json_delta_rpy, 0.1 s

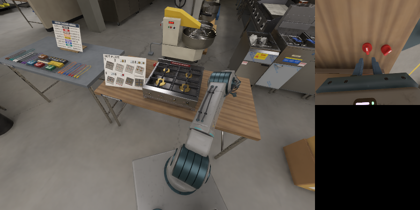R 504 -459 94, 13 28 -95, -91 42 1, 24. Base. Head -14 52. Camera -3 131 847, 60 -15 -78, -24 -97 0

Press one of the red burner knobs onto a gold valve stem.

{}
